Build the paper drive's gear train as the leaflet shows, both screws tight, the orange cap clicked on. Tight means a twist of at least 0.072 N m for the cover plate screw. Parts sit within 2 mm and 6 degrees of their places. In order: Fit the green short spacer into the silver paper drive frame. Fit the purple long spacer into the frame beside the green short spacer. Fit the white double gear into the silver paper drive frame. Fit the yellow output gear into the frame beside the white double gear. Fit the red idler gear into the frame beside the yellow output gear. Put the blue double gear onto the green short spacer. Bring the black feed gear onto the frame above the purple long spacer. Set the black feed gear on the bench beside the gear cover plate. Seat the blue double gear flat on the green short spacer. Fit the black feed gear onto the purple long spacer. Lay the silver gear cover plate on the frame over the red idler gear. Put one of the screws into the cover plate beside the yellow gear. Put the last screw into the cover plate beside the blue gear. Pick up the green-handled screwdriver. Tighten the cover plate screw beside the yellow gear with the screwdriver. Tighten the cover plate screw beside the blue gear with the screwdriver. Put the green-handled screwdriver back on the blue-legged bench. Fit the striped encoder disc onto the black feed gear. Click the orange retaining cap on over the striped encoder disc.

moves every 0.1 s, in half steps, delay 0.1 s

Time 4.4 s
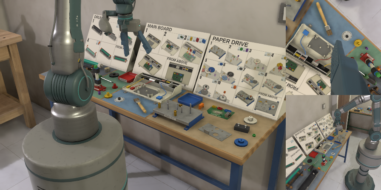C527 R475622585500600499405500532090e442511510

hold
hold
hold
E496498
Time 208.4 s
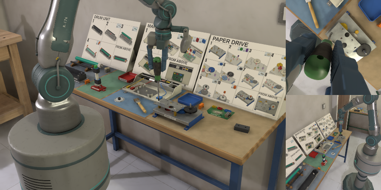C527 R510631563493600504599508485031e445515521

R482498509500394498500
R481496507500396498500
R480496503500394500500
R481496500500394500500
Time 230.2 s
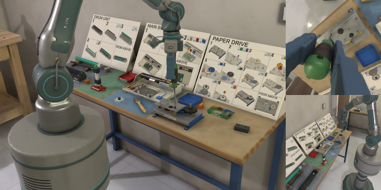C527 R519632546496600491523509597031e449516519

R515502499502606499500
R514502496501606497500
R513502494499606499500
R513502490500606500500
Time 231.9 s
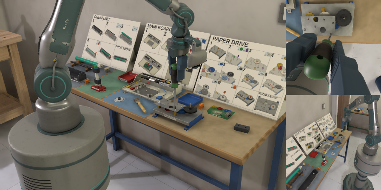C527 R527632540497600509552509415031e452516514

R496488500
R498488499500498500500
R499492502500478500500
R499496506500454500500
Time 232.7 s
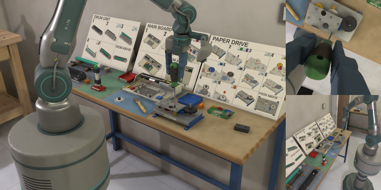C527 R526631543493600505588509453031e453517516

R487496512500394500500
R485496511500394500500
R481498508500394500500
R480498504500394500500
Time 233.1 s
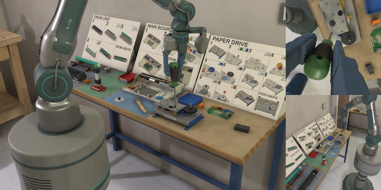C527 R524631546491600499595509531031e453517519

R479496500500394500500
R479496497500394500500
R480496493500394500500
R481496489500394500500
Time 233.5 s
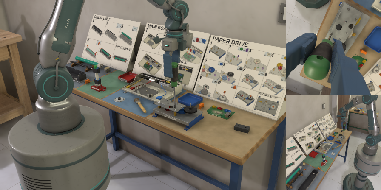C527 R520631547495600493543509590031e450516519

R484498487498394500500
R487498485498394500500
R488498484500394500500
R493494480500394500500
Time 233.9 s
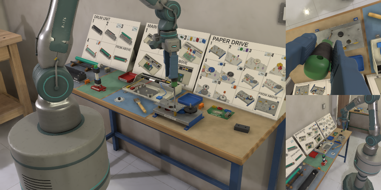C527 R517631544501600491465509593031e444514518

R497496479498394499500
R501496482499394499500
R505496482499394498500
R506496482497394499500
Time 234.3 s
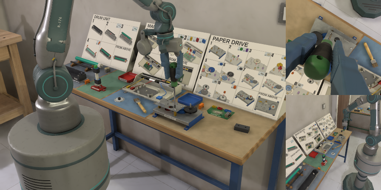C527 R517631540507600495408509539031e440512514

R509496486498394498500
R512498488498398500500
R512498490500416500500
R509498495501440498500
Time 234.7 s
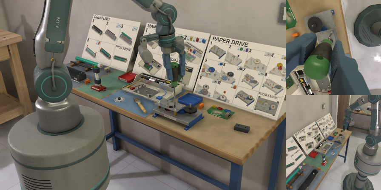C527 R519631537509600501408508462031e440512512

R501498498499468497500
R497498500498488499500
hold
hold
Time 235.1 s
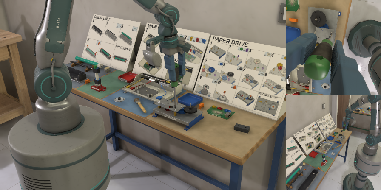C527 R521631537508600504423509437031e441512512

hold
R497500497503500500500
R497504497
R497506497
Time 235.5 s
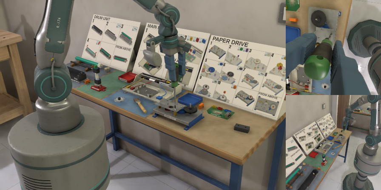C527 R521631537508600504423509437031e441512512

R496504499500504500500
R493502499500522500500
R489500501500546500500
R485500504502574501500
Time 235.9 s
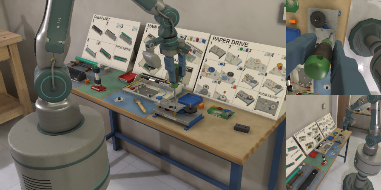C527 R520633537509600504418509443031e441512512

R484500509502596501500
R483500511502604501500
R486500514502606500500
R491500516504608500500
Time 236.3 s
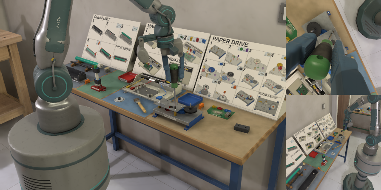C527 R517633539510599497401510505031e440512514

R494500518504608501500
R497500517503608501500
R501500517503608500500
R503500515503608500500
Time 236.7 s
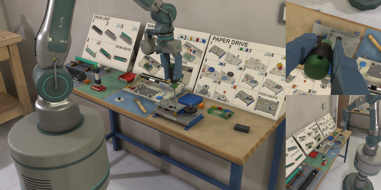C527 R517633542504600491435510575031e443513517

R507500513503608499500
R509500511503606499500
R513502507500606498500
R514502505500608500500
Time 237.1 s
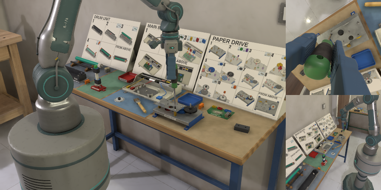C527 R519633546497600491509509599031e448516519

R515502500500608500500
R513502495500608500500
R514502491500608500500
R512502489500608500500
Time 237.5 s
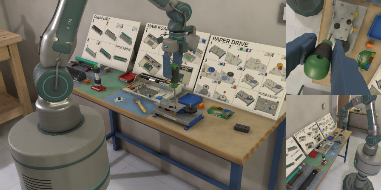C527 R523633547491600496578509562031e453518520

R510502485497608501500
R507502483498608501500
R505502482500608502500
R501502480500608502500
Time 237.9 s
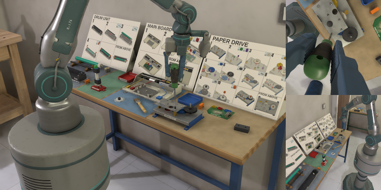C527 R526633545491600503599509486031e455518517

R497502480501604502500
R495502484498586501500
R495502488499562501500
R495500493499534502500
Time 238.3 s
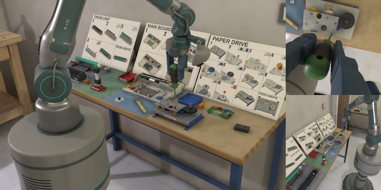C527 R526633541496600509564509423031e452516514

hold
hold
R495496497
R495492497
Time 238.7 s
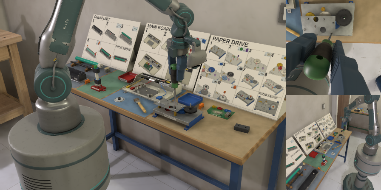C527 R526633540497600509551509415031e452516514

R497488498
R498488499500496500500
R498492503500478500500
R499496506500454500500
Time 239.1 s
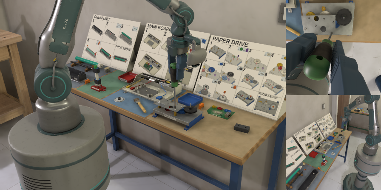C527 R526631540497600509552509415031e451516514

R499498512500426500500
R497498516500404500500
R493496516500396500500
R488496516500394500500
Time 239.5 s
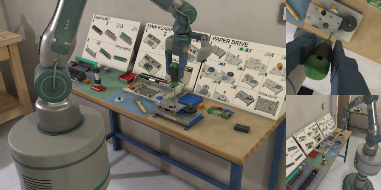C527 R526631542493600506583509444031e454517516

R485496513499394498500
R483498510500396500500
R481498506500396500500
R482496505500394500500
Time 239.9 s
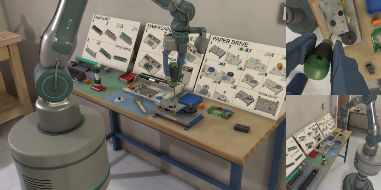C527 R524631546491600499597509521031e454518519

R478496502500394500500
R479498497500394500500
R480496493500394500500
R481496489500394500500
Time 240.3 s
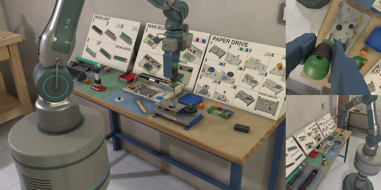C527 R520631547494600492544509590031e450516519

R484496487498394500500
R487496485498394500500
R489498482500394500500
R492496480500394500500
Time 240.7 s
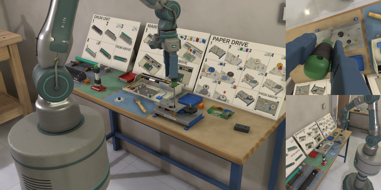C527 R517631544501600490465509593031e444514518

R497496482498394499500
R501496482499394499500
R503498481499394498500
R507496482499394498500
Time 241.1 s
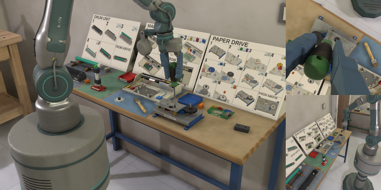C527 R517631541507600494413509549031e440512514

R509496486498394498500
R512498488498396500500
R510498492498414500500
R507498494500440500500
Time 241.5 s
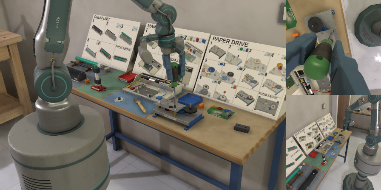C527 R519631538509600501405509471031e440512512

R502496497501468498500
R498498499
R497498500
R498498499500500500500
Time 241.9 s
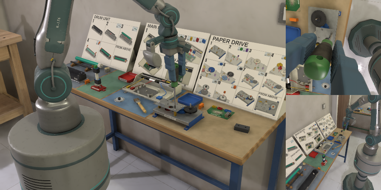C527 R521631537508600505422509438031e441512512

R498496499
hold
hold
R496502499
